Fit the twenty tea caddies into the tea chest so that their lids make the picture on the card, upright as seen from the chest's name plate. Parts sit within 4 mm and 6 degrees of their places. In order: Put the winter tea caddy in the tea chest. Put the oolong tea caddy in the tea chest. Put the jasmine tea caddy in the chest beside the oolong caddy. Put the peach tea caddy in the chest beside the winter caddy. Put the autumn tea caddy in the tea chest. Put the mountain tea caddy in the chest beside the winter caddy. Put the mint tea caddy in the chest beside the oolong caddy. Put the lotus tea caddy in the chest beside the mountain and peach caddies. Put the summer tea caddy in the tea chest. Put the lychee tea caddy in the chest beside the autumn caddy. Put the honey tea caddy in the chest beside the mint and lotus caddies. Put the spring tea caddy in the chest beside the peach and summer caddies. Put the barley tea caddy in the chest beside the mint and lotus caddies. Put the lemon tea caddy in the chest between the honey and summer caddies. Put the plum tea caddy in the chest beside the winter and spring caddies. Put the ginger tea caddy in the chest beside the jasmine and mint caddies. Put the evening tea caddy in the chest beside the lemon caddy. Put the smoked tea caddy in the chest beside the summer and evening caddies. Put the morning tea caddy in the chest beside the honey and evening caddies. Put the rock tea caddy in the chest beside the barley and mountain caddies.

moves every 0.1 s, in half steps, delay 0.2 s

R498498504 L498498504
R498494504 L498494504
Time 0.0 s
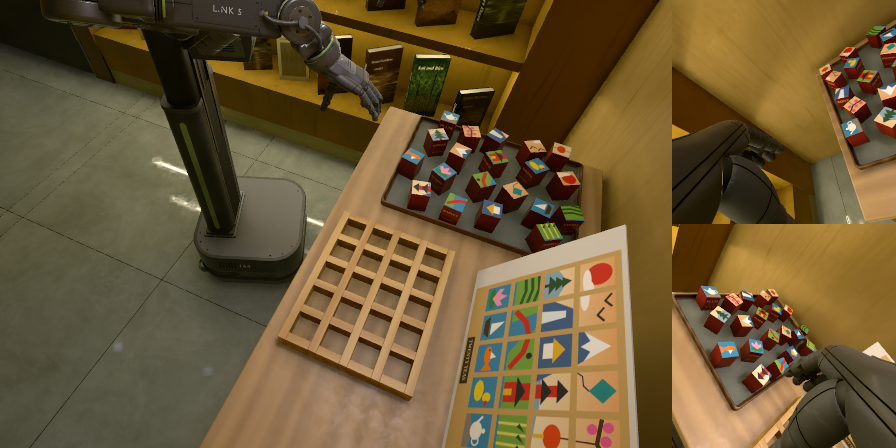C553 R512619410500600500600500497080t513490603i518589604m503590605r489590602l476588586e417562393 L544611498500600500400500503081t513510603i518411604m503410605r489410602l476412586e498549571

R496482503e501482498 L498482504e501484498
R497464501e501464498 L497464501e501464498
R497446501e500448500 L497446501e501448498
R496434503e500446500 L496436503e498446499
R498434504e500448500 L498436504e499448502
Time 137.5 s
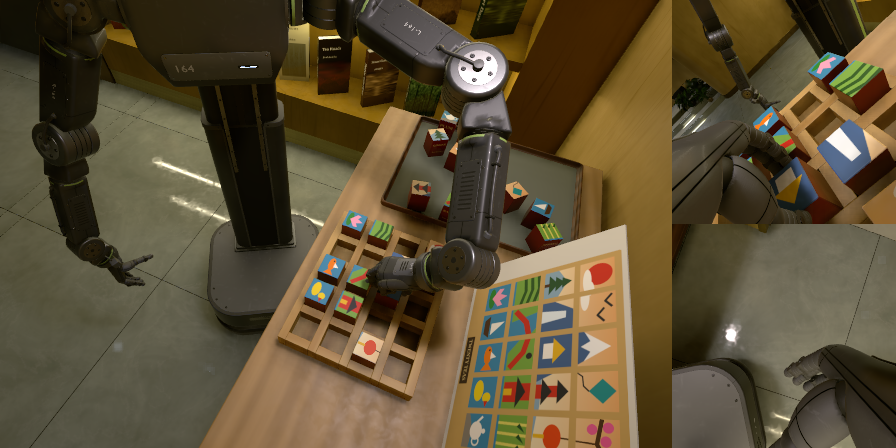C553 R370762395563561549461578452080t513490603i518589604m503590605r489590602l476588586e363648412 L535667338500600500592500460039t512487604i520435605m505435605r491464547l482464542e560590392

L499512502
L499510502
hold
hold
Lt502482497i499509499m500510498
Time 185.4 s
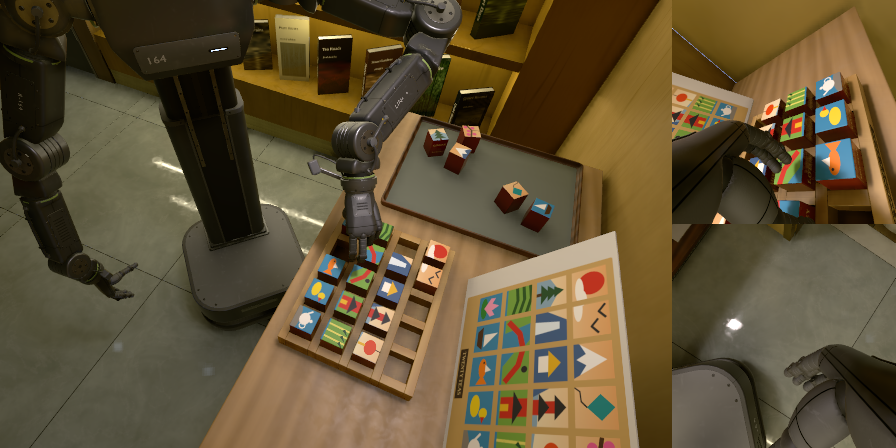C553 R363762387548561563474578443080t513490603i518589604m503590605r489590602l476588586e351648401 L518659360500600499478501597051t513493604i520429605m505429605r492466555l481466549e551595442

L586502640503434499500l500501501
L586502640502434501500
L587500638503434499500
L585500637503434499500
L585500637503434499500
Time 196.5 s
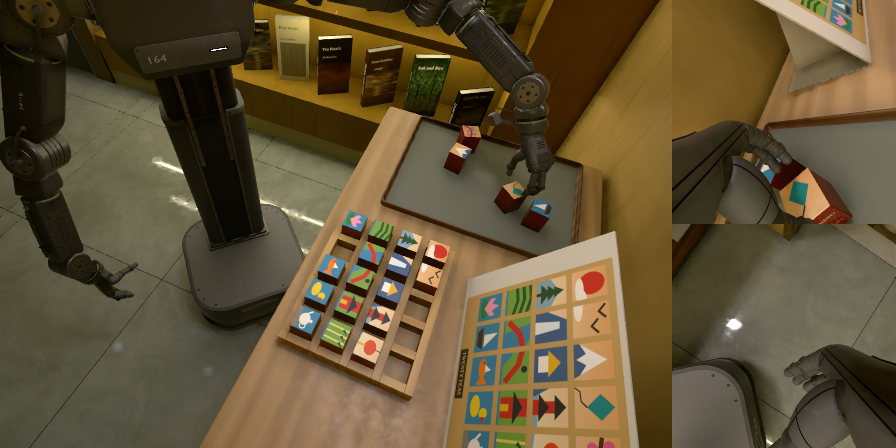C553 R363762387548561563474578443080t513490603i518589604m503590605r489590602l476588586e351648401 L614664405499600500461500592052t513493605i520429606m505429605r491466555l482467550e554593471

hold
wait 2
L496504498
L495512497
L495524497
L496532500
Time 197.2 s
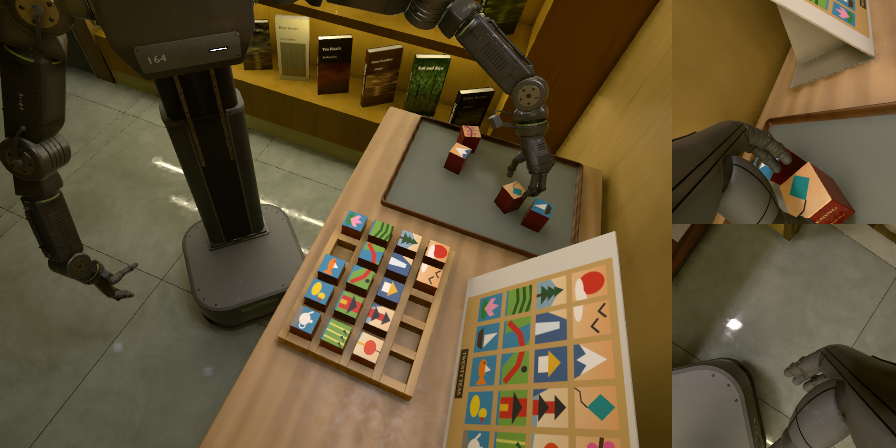C553 R363762387548561563474578443080t513490603i518589604m503590605r489590602l476588586e351648401 L615665405500600500461500592052t513493605i520429606m505429605r491466555l482467550e554594470

L497526501
hold
hold
hold
hold
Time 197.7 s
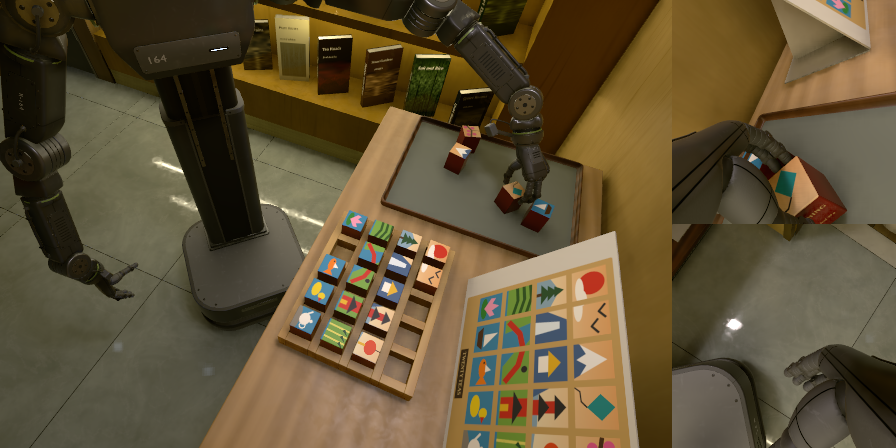C553 R363762387548561563474578443080t513490603i518589604m503590605r489590602l476588586e351648401 L615670405500600500461500592052t513493605i520429606m505429605r491466555l482467550e553597468

hold
Lt500496500i500505500m500505500
hold
Lt500496500m500505500
Lt500496500i500504500m500505500
L497496501t500496500
L497492501t500498500i500501500m500501500
L497474501t501490499i499504499m500504499r500500499l500500499
L496450500t501483498i499507499m500507498r500500497l501500498
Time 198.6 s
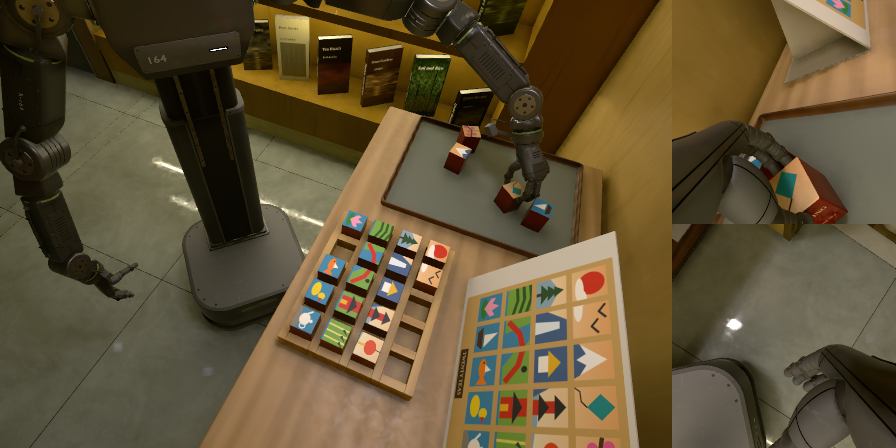C553 R363762387548561563474578443080t513490603i518589604m503590605r489590602l476588586e351648401 L615670405500600500461500592042t513489605i520435606m505435606r491466555l482467550e553597468

L485420485500496500500t501481496i499508498m500508497
L468400467500490500500t501481496i499510498m500510497l501500498
L442408435500482500500i499511498m500511497r500500498l501500498
L421432407498476499500r500500498
L406462388498472499500r500500498l500500498
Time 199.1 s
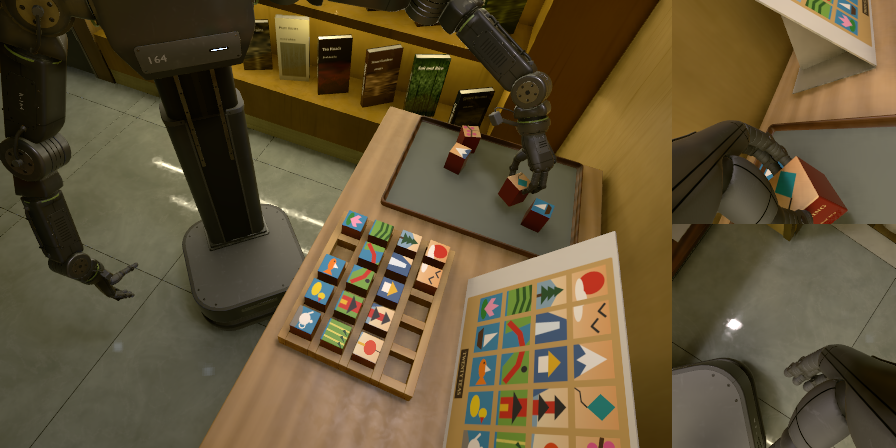C553 R363762387548561563474578443080t513490603i518589604m503590605r489590602l476588586e351648401 L613659403500600501459499591039t513487605i520435605m505435605r492466552l483467548e554591473

L399482380498470499500
L397494379499468502500i499510499m499509498r500500498l500500498e504510429
L397498379499468502500
L398496377498468499500
L396496378498468499500r500499498l500499499
